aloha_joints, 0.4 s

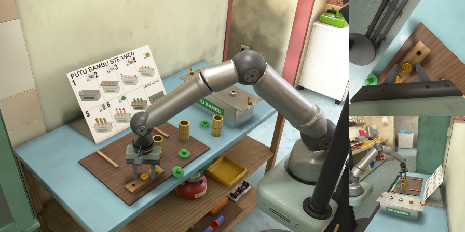R joints -51 42 -3 86 2 52 94, 425 446 36, 0 0 -100, 72 69 0, 48. Torso joints 422. Camera -256 1012 896, 57 -59 -57, -71 -70 2
[-0.892, 0.732, -0.049, 1.500, 0.039, 0.912, 1.642, 0.43, 0.422]

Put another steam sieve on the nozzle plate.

[-0.892, 0.732, -0.049, 1.499, 0.038, 0.912, 1.641, 0.00, 0.422]
